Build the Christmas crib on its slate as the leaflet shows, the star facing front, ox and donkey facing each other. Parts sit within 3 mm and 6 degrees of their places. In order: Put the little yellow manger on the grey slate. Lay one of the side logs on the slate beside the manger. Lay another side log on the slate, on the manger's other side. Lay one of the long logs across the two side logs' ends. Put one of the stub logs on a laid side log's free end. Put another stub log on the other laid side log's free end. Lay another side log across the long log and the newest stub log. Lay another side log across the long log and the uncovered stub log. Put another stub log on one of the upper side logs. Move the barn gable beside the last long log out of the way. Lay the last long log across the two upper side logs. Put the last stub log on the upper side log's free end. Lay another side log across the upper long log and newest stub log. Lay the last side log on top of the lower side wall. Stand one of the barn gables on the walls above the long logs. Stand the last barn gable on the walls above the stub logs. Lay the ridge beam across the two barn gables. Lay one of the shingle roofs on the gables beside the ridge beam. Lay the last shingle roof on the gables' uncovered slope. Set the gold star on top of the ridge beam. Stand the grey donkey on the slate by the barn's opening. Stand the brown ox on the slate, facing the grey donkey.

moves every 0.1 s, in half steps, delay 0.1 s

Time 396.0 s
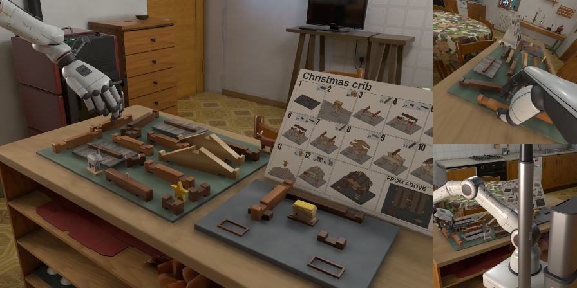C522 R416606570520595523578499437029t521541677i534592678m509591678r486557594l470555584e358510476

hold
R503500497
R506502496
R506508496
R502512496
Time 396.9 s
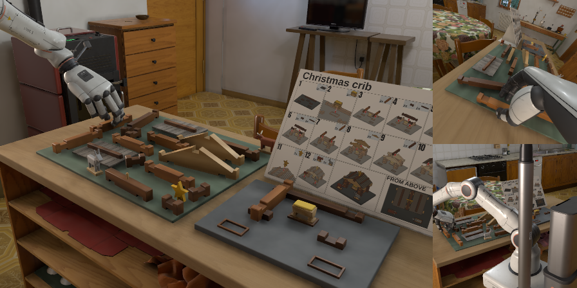C522 R417610570520595523578499437029t521541677i534592678m509591678r486557594l470555584e358511477

R501510498t500505500i500495500m500494500
R501506498t500505500i500494500m500494500
Rt500505500i500494500m500494500
Rt500505500i500494500m500494500
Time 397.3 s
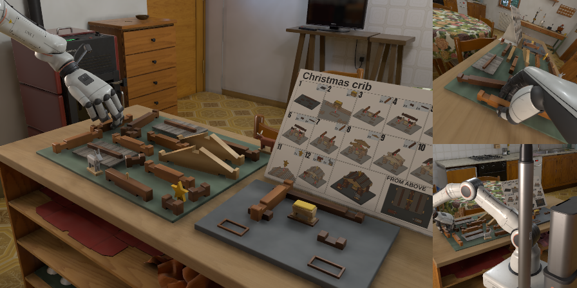C522 R417612570520595523578499437019t521546677i534586678m509585678r486557594l470555584e358512478

Rt500502499i499499499m500499499
Rt501506498i499499499m500498498r500500498l500500499
R501496498t501510497i499497499m499497498r500500496l500501497
R502484496t501511497i499495499m499495498r500500496l501501496
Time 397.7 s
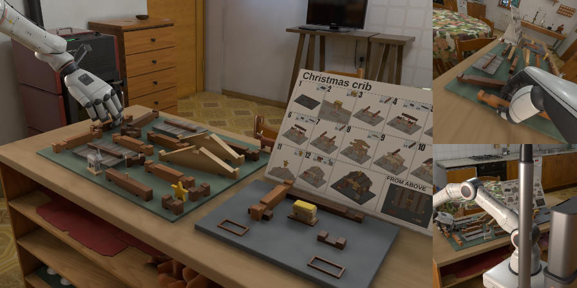C522 R417612570520595523578499437017t521546677i534585678m509584678r486557593l470555584e358512478

R502468494r500500496l501501496
R516448483i499494498r500500496l501501497
R531436468m500495498r500500496l501501497
R550436450r500501496l500501497
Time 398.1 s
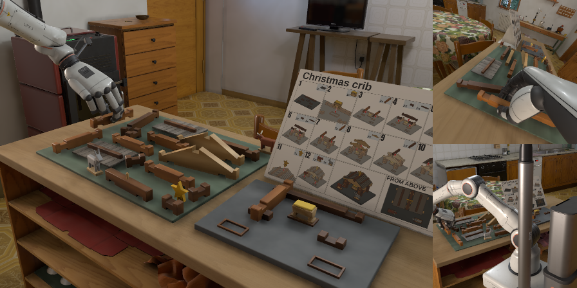C522 R419605568520595523578499437016t521547677i534584678m509583678r486557587l470557578e359509476

R564444436t501511497r500501496l500501497
R572456429r499501496l500501497
R575464426499500497500
R575472426r499501497l500501498
